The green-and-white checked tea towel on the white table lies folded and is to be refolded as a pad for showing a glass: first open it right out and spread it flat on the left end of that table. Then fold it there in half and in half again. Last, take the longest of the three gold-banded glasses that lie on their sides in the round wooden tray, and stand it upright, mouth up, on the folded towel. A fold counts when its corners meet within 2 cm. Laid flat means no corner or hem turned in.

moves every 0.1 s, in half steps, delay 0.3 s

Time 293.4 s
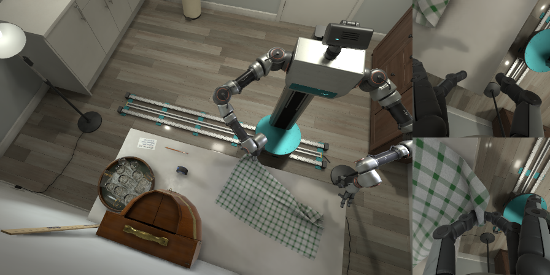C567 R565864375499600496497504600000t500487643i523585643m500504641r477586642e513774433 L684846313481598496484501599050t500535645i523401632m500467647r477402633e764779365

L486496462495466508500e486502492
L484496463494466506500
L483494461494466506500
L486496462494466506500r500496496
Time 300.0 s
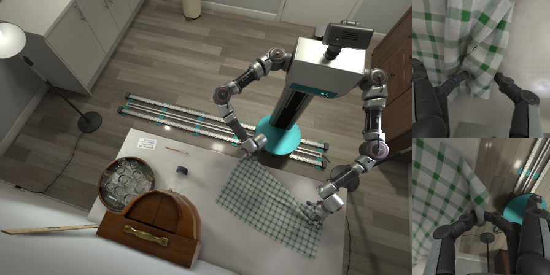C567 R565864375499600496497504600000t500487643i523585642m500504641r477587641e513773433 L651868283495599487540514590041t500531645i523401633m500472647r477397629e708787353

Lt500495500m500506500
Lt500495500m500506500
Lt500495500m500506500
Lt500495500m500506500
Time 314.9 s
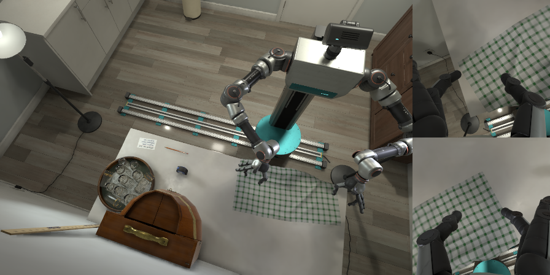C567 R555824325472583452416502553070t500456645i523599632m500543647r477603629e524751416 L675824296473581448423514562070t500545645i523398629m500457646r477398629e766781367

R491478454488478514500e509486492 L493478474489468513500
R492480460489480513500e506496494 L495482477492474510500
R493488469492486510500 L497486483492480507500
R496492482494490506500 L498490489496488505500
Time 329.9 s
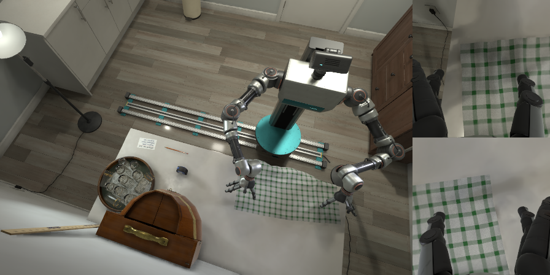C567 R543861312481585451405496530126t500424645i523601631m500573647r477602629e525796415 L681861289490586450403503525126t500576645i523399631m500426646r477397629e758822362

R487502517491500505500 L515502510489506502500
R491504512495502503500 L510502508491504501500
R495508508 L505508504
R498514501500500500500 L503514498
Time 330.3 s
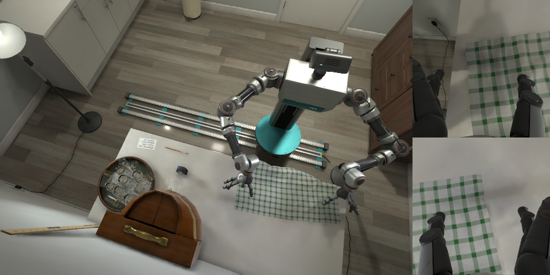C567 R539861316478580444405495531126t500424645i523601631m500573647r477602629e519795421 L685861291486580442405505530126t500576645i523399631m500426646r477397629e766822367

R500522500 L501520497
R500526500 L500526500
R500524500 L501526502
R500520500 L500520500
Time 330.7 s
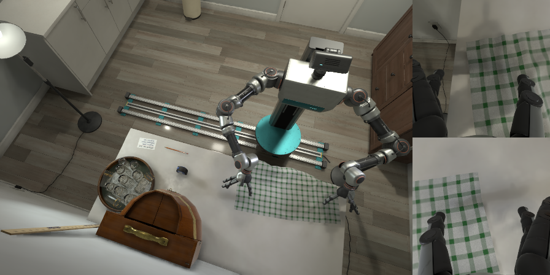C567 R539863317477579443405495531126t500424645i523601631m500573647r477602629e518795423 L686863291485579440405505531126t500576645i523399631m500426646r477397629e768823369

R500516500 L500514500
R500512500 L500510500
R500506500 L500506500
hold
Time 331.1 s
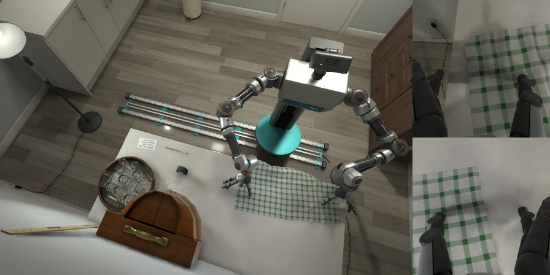C567 R539868317477579443405495531126t500424645i523601631m500573647r477602629e518798423 L686868291485579440405505531126t500576645i523399631m500426646r477397629e768826370

hold
R496504498 L497504495
R495504496 L495504489
R491504494 L494504483
R489504490 L493504476
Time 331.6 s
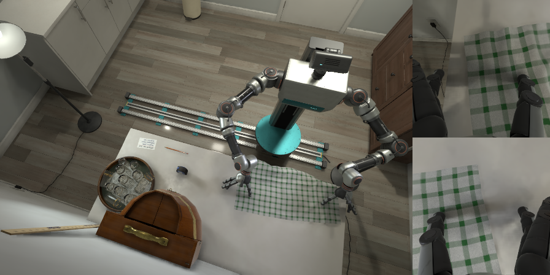C567 R539869317477579443405495531126t500424645i523601630m500573647r477602629e518799423 L686869292485579440405505531126t500576645i523399631m500426646r477397629e768826370

R486504488t500502501 L490502468
R484502486 L487502463e475496482
R484502486 L486502462t500498500
R484504486t500503501 L489502462
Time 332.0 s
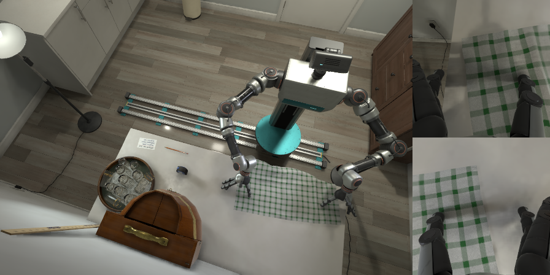C567 R537869316478579443405496531126t500423644i523601630m500573647r477602629e519799422 L685869288484579440405505531126t500577645i523399631m500426646r477397629e765827368

R484504486 L487502463
R486502488t500503501 L487502463t500498501
R488502488t500503501 L489502470
R492504491 L494502478
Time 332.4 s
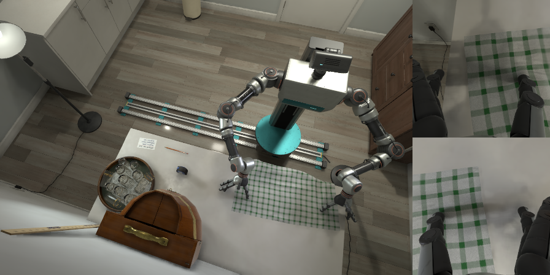C567 R534869313478579443405496531126t500423645i523601630m500573647r477602629e520800421 L682869280484579441405505531126t500576644i523399631m500426646r477397629e759827364

R494502494
L500502496
Rt500502501
hold
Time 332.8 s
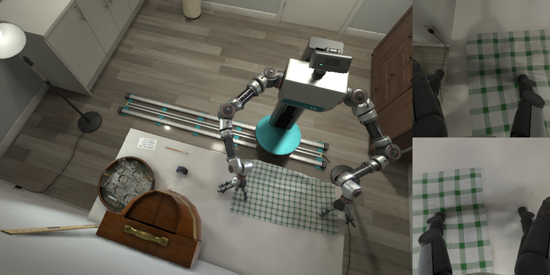C567 R532869311478579443405496531126t500424645i523601630m500573647r477602629e520801421 L680869274484579441405505531126t500576645i523399631m500426646r477397629e756827362

hold
hold
hold
hold
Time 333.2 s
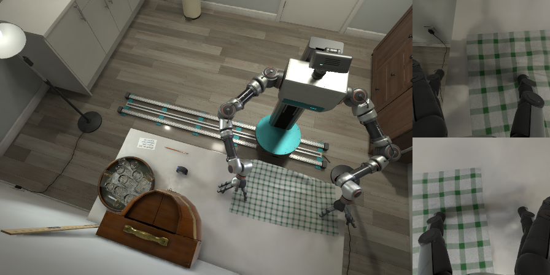C567 R531869311478579443405495531126t500425645i523601630m500573647r477602629e520801420 L680869274485579440405505531126t500576645i523399631m500426646r477397629e756827362

Lt500499501
hold
hold
Rt500501501 L499504498t500498501
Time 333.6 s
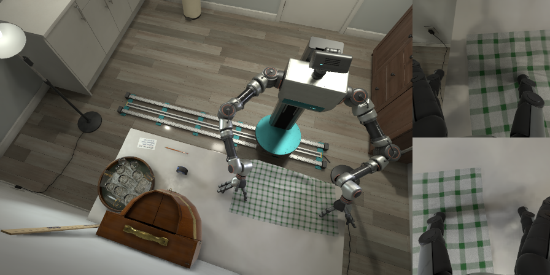C567 R531869311478579443405495531126t500425645i523601630m500573647r477602629e520801420 L680869274485579440405505531126t500576645i523399631m500426646r477397629e756827362

hold
hold
hold
hold
R496504493 L495504489
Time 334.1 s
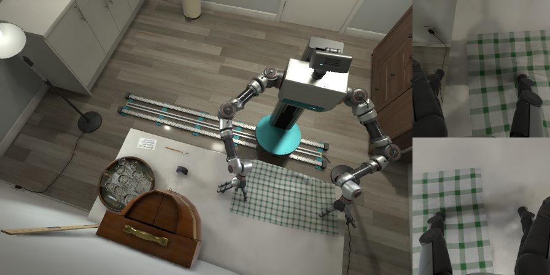C567 R531869311477579443405495531126t500424645i523601630m500573647r477602629e520801421 L680869274484579440405505531126t500576645i523399631m500426646r477397629e756827362

R492504486 L490504480
R485504479 L484504470
R482504474 L481504460e463494481
R481504469 L480504456
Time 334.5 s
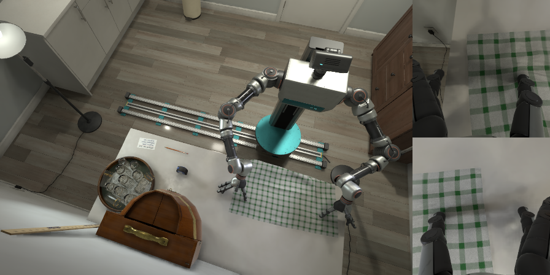C567 R531869310478579443405496531126t500424645i523601630m500573647r477602629e521801420 L680869272484579440405505531126t500576645i523399630m500426646r477397629e754827362

R480504470 L480504456
R481504472t500502500 L477502455
R480504470 L477504455
R480504470 L478504457
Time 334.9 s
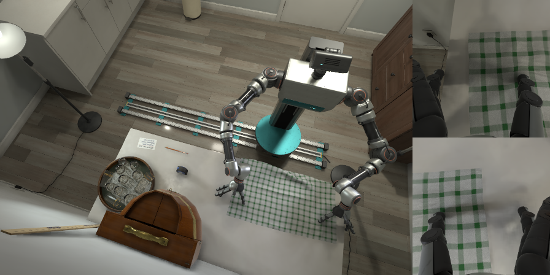C567 R527869305478579443405496531126t500424645i523601630m500573647r477602629e523803417 L676869265484579441405504531126t500576645i523399630m500426646r477397629e748826359

R481504469 L481502458
R480504470 L480502456
R481502472 L480504456
R480502470 L480504456e443486488
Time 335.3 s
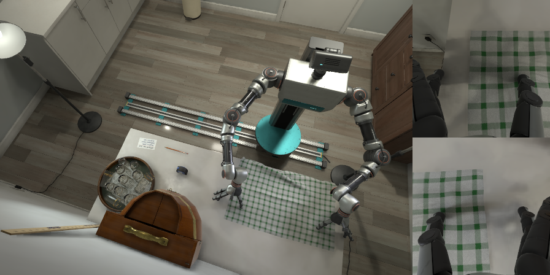C567 R523869298478579443405496531126t500424644i523601630m500573647r477602629e529806412 L672869254484579441405504531126t500576645i523399630m500426646r477397629e735825354

R480502470 L481504458
R484502474 L484502463
R486504478 L486502469
R490504483 L488502477
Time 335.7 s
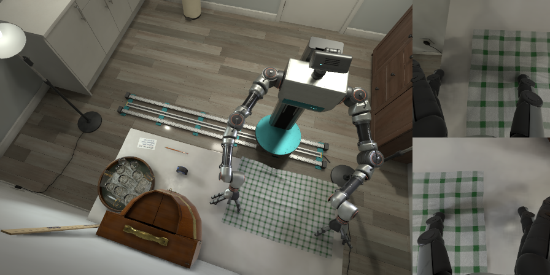C567 R519869292478579443405495531126t500424644i523601630m500573647r477602629e536809407 L667869245484579441405504531126t500576645i523399630m500426646r477397629e723823351

R491502489t500503502 L492504484
L497504490
Lt500497500
Lt500496501
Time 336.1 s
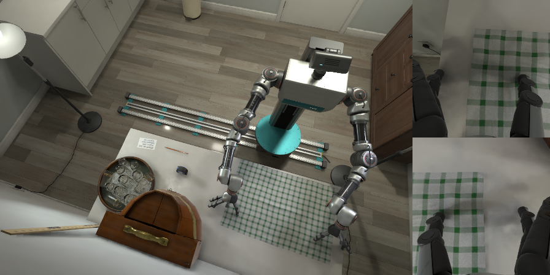C567 R517869289478579443405496531126t500424644i523601630m500573647r477602629e542811403 L665869240484579441405504531126t500576645i523399630m500426646r477397629e715821351

R499504498
R500502500 L500500500
R504486507504506500500 L502484508503506498500
R510466517508512498500t500503501 L504466518510512497500
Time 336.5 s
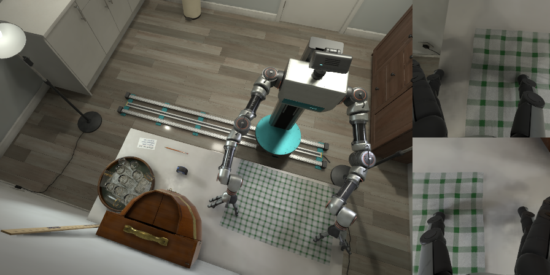C567 R516869288477579443405495531126t500424645i523601630m500573647r477602629e543811403 L665869240484579440405505531126t500576644i523399630m500426646r477397629e713821351

R522448529512520493500t500501500 L508448533513518494500t500501500
R526442538513526490500t500499499 L510442543515524493500
R524460532512530488500t500498499 L506462536514528492500
R517482520508532486500t500498499 L502484522510530489500e510472497
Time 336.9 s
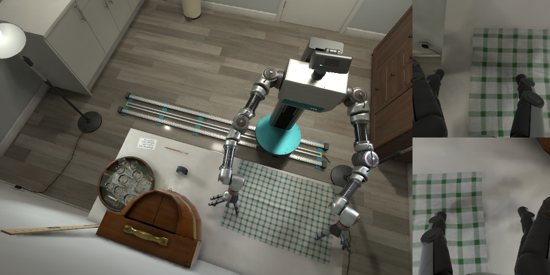C567 R518863292475582449408496539126t500427646i523602630m500573647r477602629e539805404 L666863244482582446408505539126t500573645i523399630m500426646r477397629e718818350

R516496514506530487500 L500496516507532489500t500501500
R516498514506530487500 L500496516507532489500
R518496517506532487500 L501498521507532489500
R518498517506532487500 L501498521506530487500
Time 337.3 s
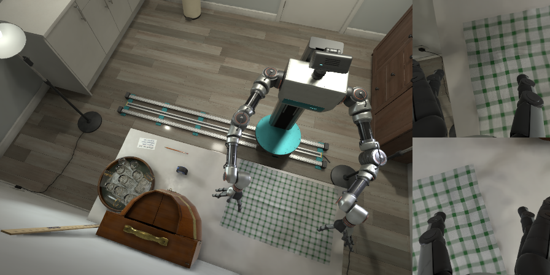C567 R523858298472587460419501559126t500425645i523602630m500573647r477602629e539799404 L666858250477588457420508559126t500575645i523399630m500426646r477397629e723812349

R517502516503530486500 L500500519506530487500
R517502516503530486500 L498500520506530487500
R518500517506532487500 L498500520506530487500
R518498517506532487500 L498500520507530489500
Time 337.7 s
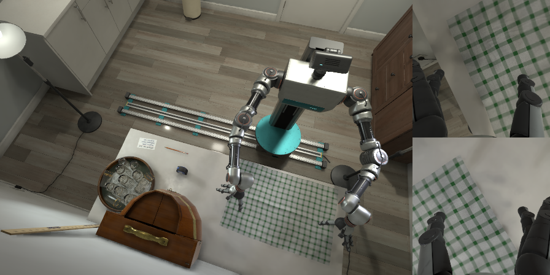C567 R526857302473592470436506577126t500425645i523602630m500573647r477602629e542798402 L667857255477592467437512577126t500576645i523399630m500426646r477397629e722810349

R518500517504530488500 L501500521507530489500
R518502517504530488500 L499500522506532487500
R516500518506530487500 L498500520506532487500
R516500518505530485500 L498502520506530487500
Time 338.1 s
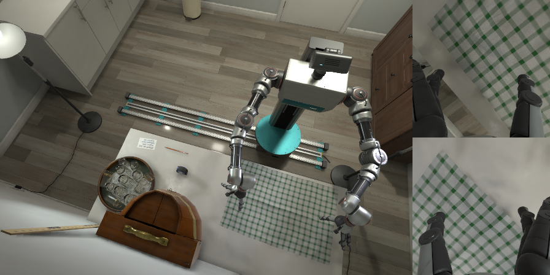C567 R530857306476595479457509590126t500425645i523602630m500573647r477602629e544797401 L666857260479595477458512590126t500576645i523399630m500426646r477397629e719808349

R515502517503532486500 L501502521506530487500
R515500517504532488500 L501500521506530487500
R518500517506530487500 L498500520506530487500
R518500517506530487500 L498500520506530487500
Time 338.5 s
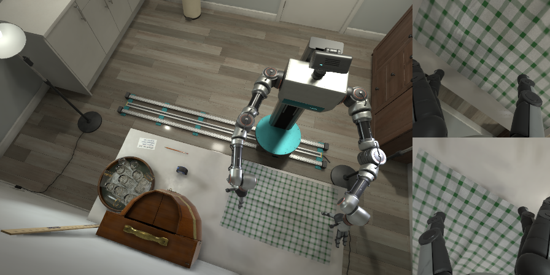C567 R534858310482598488481509598126t500425645i523602630m500573647r477602629e545797400 L666858264484598486482511598126t500576645i523399630m500426646r477397629e716807348

R515502517504530488500 L498500520506530487500
R515502517503532486500 L498502520507530489500e484486500
R516500518503532486500 L499502522507530489500
R516500518506530487500 L499500522506530487500
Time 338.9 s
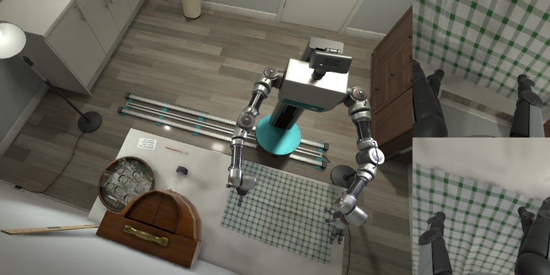C567 R537858314489599494502506600126t500425645i523602630m500573647r477602629e546798400 L666858268490599492503508600126t500576645i523399630m500426646r477397629e713805348

R514502515505524490500 L499500517504524491500
R509502511502516492500 L499500510503516493500
R503500505501508495500 L500500504502508496500
L499500503
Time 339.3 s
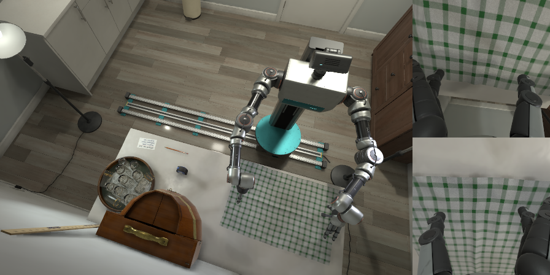C567 R541858318497600499526501597126t500425645i523602630m500573647r477602629e544798401 L666858273498600498526502597126t500576645i523399630m500426646r477397629e711803348

hold
hold
R502510499 L502510499
R502520499 L501520497
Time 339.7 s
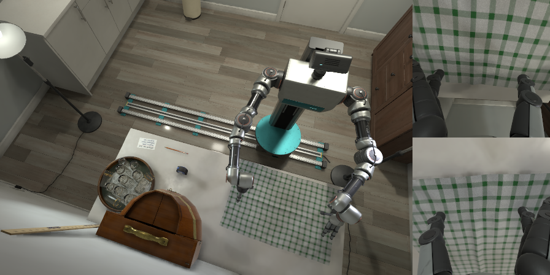C567 R541858319500600500531500595126t500425645i523602630m500573647r477602629e543799402 L666858274500600500531501595126t500576645i523399630m500426646r477397629e710803348

R501532497 L501532497
R501540497 L501538497
R502538499 L501538497
R502532499 L501530497
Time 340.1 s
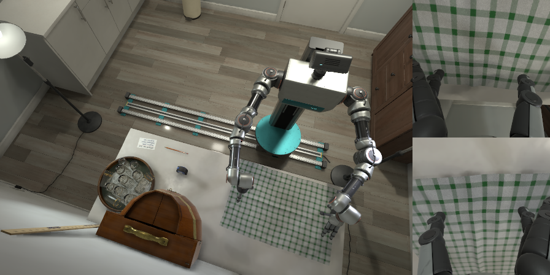C567 R542862318500600500531500595126t500425645i523602630m500573647r477602629e544801401 L666862274500600500531500595126t500576645i523399630m500426646r477397629e709805348

R501524497 L501522497
R502516499 L502516499
R502508499
L500504500
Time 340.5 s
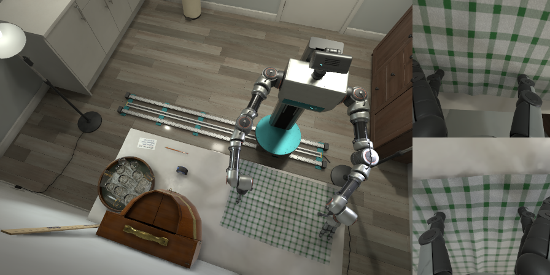C567 R542869318500600500531500595126t500425645i523602630m500573647r477602629e545804401 L666868273500600500531500595126t500576645i523399630m500426646r477397629e708808349

Lt500499500
hold
R500504500
R501504506 L500504504
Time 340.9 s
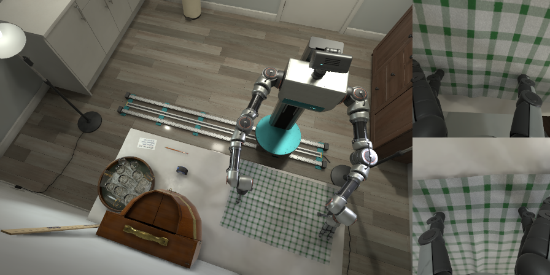C567 R542870318500600500531500595126t500424645i523602630m500574647r477602629e546805400 L666870273500600500531500595126t500576645i523399630m500426646r477397629e707809349

R505504511 L505504511m500500501
R504504514 L507502515t500498501
R505504516t500501501 L505504516
R505504516 L506504517
R504504514 L506504517m500501500
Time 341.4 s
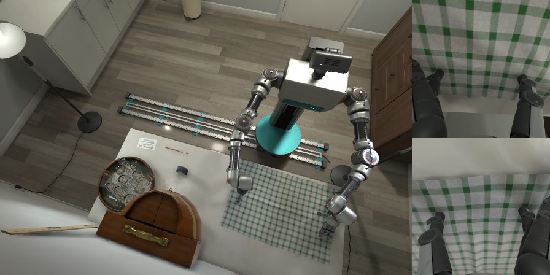C567 R543870320500600500531500595126t500424644i523602630m500574647r477602629e542805402 L667870275500600500531500595126t500576645i523399630m500425646r477397629e712810349

R503504510 L505504509m500501500
R500502504 L501502502m500501500
R497494499 L499494498
R497486495m500501499 L500486496
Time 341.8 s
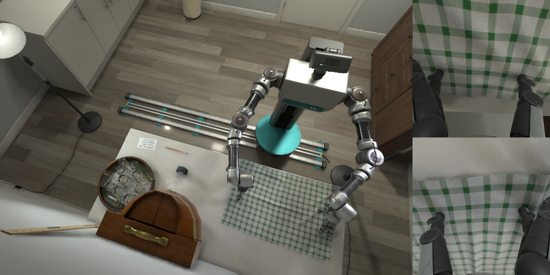C567 R544870323500600500531500595126t500424645i523602630m500574647r477602629e538805405 L668869279500600500531500595126t500575645i523399630m500426647r477397629e718811349

R496486486 L496488486t500501500
R494494478 L494496478
R493506481m500500501 L493506481
R495514489m500500501 L495512489
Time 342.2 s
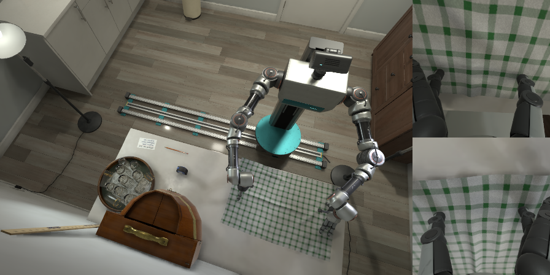C567 R544868322500600500531500595126t500424645i523602630m500574647r477602629e538804405 L668868278500600500531500595126t500575645i523399630m500426647r477397629e717810349

R500514496 L498512497
R499510498m500499500 L500508500
R500506500 L500506500
hold
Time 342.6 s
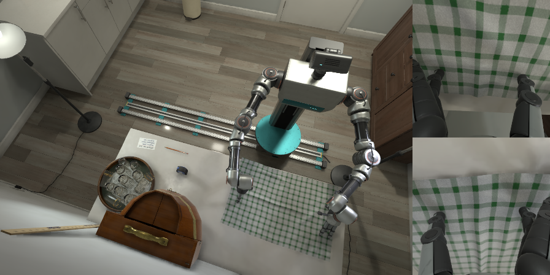C567 R542869319501600500531499595126t500424645i523602630m500575647r477602629e544805401 L667869275500600500531500595126t500576645i523399630m500426647r477397629e711810349

Rt500500499 Lt500499500
hold
Rt500503500i500501499m500496501 Lt500496500m500502500
Rt500509500m500491500 Lt500490500m500508500
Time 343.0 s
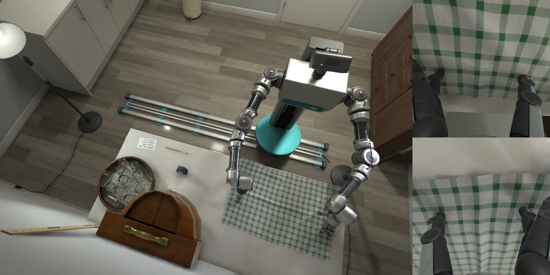C567 R542870319500600500531500595126t500424645i523602630m500575646r477602629e544805401 L667869275500600500531500595126t500577645i523399630m500426647r477397629e710810349

Rt500514501m500487501 Lt500487501m500512500
Rm500487500 Lt500487501m500512500
Rt500511500m500487500 Lt500489500m500512500
Rt500509500m500487500 Lt500490500m500512500
